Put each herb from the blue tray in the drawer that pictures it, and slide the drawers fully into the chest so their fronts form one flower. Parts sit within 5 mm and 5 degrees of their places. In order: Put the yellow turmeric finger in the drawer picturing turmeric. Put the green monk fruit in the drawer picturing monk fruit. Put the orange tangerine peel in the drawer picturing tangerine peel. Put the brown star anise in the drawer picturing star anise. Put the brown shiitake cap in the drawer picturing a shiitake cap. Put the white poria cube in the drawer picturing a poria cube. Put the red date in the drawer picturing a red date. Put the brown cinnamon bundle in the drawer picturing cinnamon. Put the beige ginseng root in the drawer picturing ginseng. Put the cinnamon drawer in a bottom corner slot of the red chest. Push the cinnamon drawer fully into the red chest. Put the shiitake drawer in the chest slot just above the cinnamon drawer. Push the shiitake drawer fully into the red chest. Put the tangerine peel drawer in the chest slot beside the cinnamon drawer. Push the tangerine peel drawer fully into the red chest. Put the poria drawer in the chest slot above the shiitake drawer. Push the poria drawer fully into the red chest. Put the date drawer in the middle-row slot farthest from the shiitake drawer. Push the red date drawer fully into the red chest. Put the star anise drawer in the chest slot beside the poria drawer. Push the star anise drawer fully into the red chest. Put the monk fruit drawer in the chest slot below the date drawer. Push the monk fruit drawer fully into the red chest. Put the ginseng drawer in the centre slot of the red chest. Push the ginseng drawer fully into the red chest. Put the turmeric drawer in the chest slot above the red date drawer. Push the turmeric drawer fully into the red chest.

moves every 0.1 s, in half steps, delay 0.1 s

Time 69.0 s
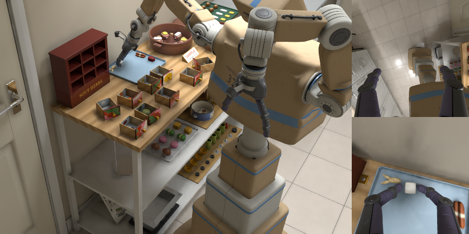C538 R439779710457589516535500594032t500474646i500523646e491668676 L551682479500600500432500574126t500575646i500426647e605624505

hold
hold
R502496499
Rt500507500i500494500
Rt500513500i500488500
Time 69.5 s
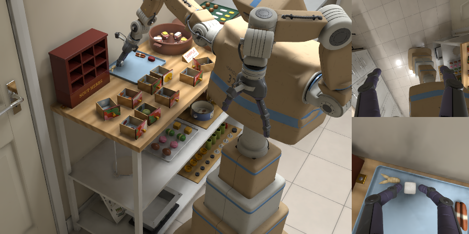C538 R439780710457589516535500594035t500474646i500526647e491670677 L551682479500600500432500574126t500575646i500426647e605624505

Rt500513500i500488500
Rt500502499i500498499
Rt500504497i500493497
Rt500507496i500488495
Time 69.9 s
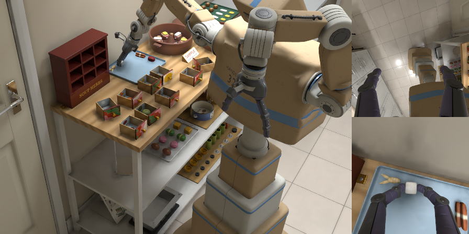C538 R439780710457589516535500594022t500482647i500520648e491670677 L551682479500600500432500574126t500575646i500426647e605624505

Rt500508496i500487495
R504492499t500509497i500486495
R504486499
R502474501
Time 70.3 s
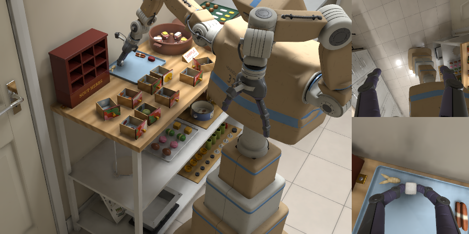C538 R439780710457589516535500594020t500482645i500519646e491669676 L551682479500600500432500574126t500575646i500426647e605624505

R502460501
R502438501
R505422497
R506422485
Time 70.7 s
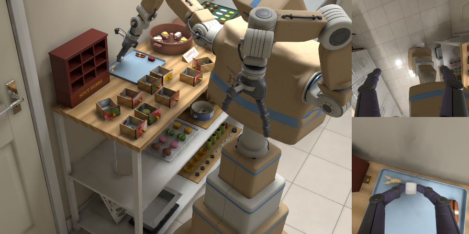C538 R439773710457589516535500594020t500483646i500519646e493664675 L551682479500600500432500574126t500575646i500426647e605624505

R508434469
R511458443499498498500e514454477
R515478419
R518492399499498496500
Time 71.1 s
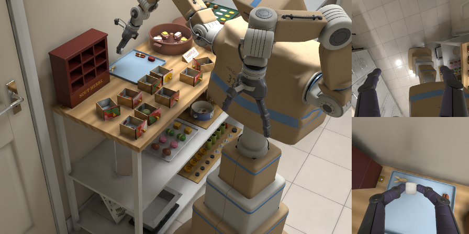C538 R440760704457589516535500594020t500483646i500519646e496652670 L551682479500600500432500574126t500575646i500426647e605624505

R521496390499498496500
R518498385497496495500
R514498384498496493500
R509498385496494491500
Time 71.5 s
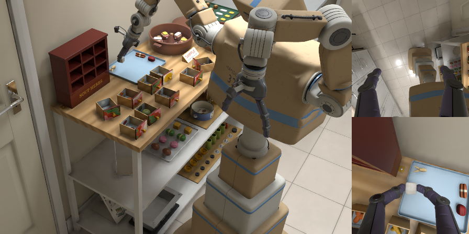C538 R444759682459590515533499594020t500483646i500519646e496645663 L551682479500600500432500574126t500575646i500426647e605624505

R503498385495492488500e480492466
R495498383494488484500e481506487
R489496383493488480500e476514490
R481494383494486476500e465522485
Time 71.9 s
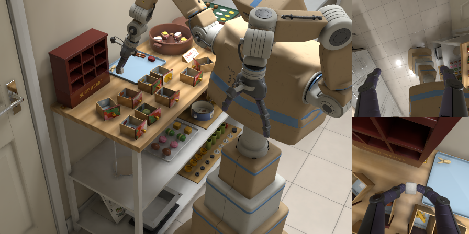C538 R444760658466594511528499596020t500483646i500519646e492643657 L551682479500600500432500574126t500575646i500426647e605624505

R476496386494484474500e454528469
R472496385493482473500e447526449
R470496387493480473500e445524432
R473498396494482474500e449530435
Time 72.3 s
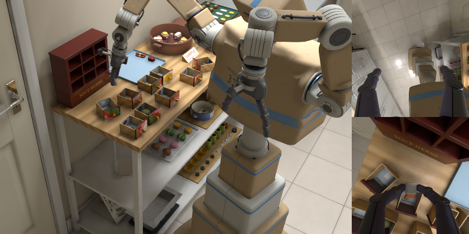C538 R439760635483598504517499598020t500483646i500519646e484648650 L551682479500600500432500574126t500575646i500426647e605624505

R479502414497486479500e455534443
R488508443497490487500
R494512467498494493500
R500510485
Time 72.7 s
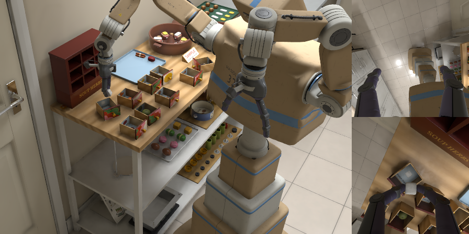C538 R435761617498600501507499600020t500483646i500519646e475653638 L551682479500600500432500574126t500575646i500426647e605624505

R501502496498500499500
hold
R504496501
hold
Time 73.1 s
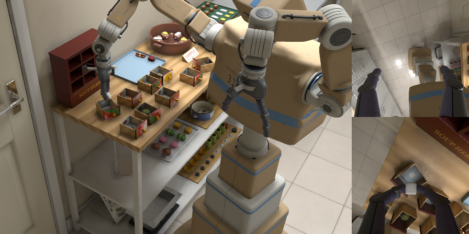C538 R434763615500600500506500600020t500483646i500519646e473655637 L551682479500600500432500574126t500575646i500426647e606624505

hold
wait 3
R504508501
R504522501
R504532501
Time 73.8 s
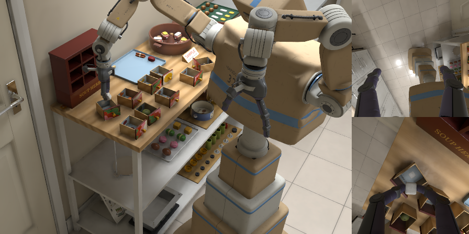C538 R434764616500600500506500600020t500483646i500519646e473655637 L551682479500600500432500574126t500575646i500426647e605624505

R502538501500500500500
R502538501
R502536501
R504530501
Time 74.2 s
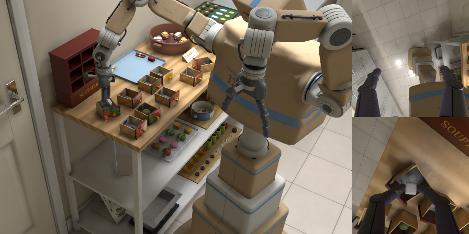C538 R434772615500600500506500600020t500483646i500519646e470660636 L551682479500600500432500574126t500575646i500426647e605624505

R504524501
R504512499
hold
hold
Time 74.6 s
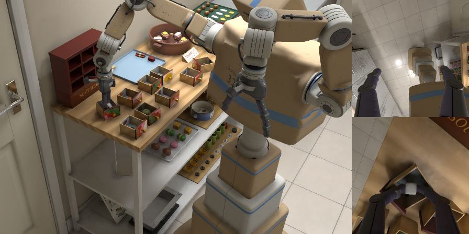C538 R434777616500600500506500600020t500483646i500519646e468664635 L551682479500600500432500574126t500575646i500426647e606624505

hold
R502496501t500506498i500490496
Rt500502499i500496499
Rt500499500i500501500
Rt500497500i500503500
Rt500497500i500504500
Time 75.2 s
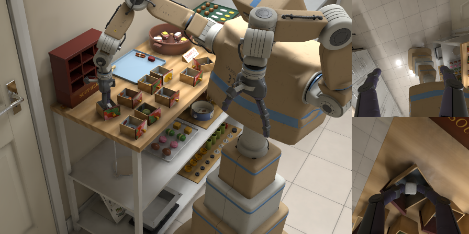C538 R434777616500600500506500600023t500481646i500520646e468664635 L551682479500600500432500574126t500575646i500426647e605624505

hold
Ri500502500
hold
R504494501
R504482501
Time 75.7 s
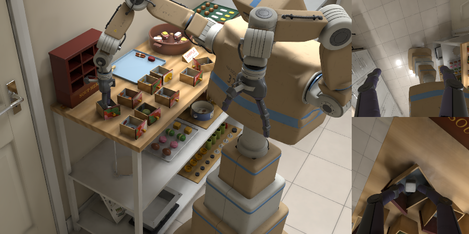C538 R434777616500600500506500600028t500478646i500523646e468664635 L551682479500600500432500574126t500575646i500426647e605624505

R504466501t500498500i500499500
R503448503
R506438510500504500500
R514446526501514498500i500500501
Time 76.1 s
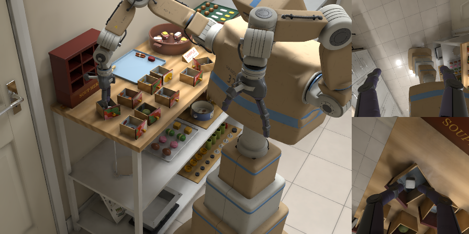C538 R434772616500600500506500600029t500477646i500523646e470660636 L551682479500600500432500574126t500575646i500426647e605624505

R521462545500524500500i500501500
R529480570500534500500
R535490588500542500500
R540496599501550498500
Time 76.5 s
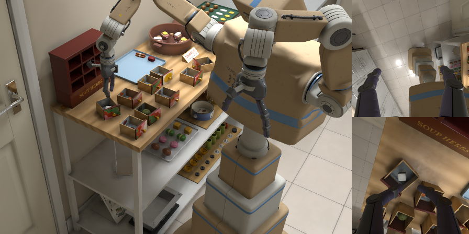C538 R438764625500600500521500598030t500477646i500523647e476655646 L551682479500600500432500574126t500575646i500426647e605624505

R543498604502554499500
R545498607502554499500
R545496605502554501500
R545496605502554501500
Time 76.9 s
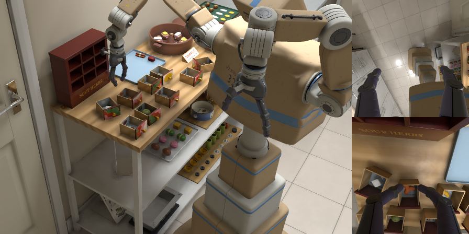C538 R446764645500600500555500584030t500477646i500524646e485655661 L551682479500600500432500574126t500575646i500426647e605624505

R545496607502554501500
R545498611501554498500
R544498609501554498500
R545498607502554499500
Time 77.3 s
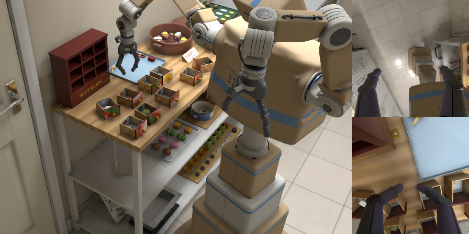C538 R454764667500600499582500557030t500477646i500524646e495653671 L551682479500600500432500574126t500575646i500426647e605624505

R545496607502554501500
R545496605502552501500
R545496607502552501500
R545496607502554501500
